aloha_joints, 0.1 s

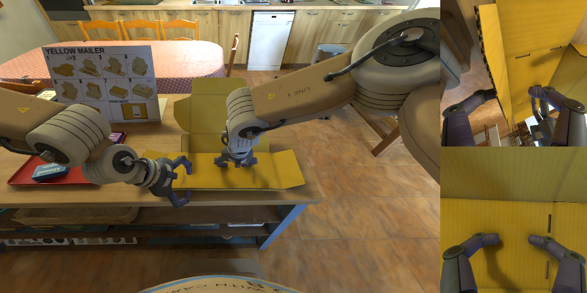R joints 109 -8 -124 88 -57 1 -84, 439 -50 3, 29 0 -96, 0 -100 0, 45, tips 0 -31 130, 0 30 130. L joints 105 31 -114 134 -45 -25 -1, 344 88 47, 31 -44 -84, 94 0 35, 44, tips 0 31 130, 0 -29 131. Torso joints 466. Base. Head 0 48. Camera 100 1 483, 67 0 -74, 0 -100 0
[1.835, 0.540, -1.989, 2.333, -0.781, -0.444, -0.023, 0.35, 0.000, 0.031, 0.130, 0.000, -0.029, 0.131, 1.895, -0.141, -2.159, 1.533, -0.988, 0.017, -1.460, 0.35, 0.000, -0.031, 0.130, 0.000, 0.030, 0.130, 0.466, 0.000, 0.000, 0.000, 0.000, 0.839]

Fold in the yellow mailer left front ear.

[1.825, 0.746, -2.010, 2.362, -0.753, -0.385, -0.207, 0.36, 0.000, 0.031, 0.130, 0.000, -0.030, 0.131, 1.871, -0.145, -2.174, 1.522, -0.973, 0.002, -1.463, 0.38, 0.000, -0.033, 0.134, 0.000, 0.030, 0.134, 0.465, 0.000, 0.000, 0.000, 0.000, 0.838]
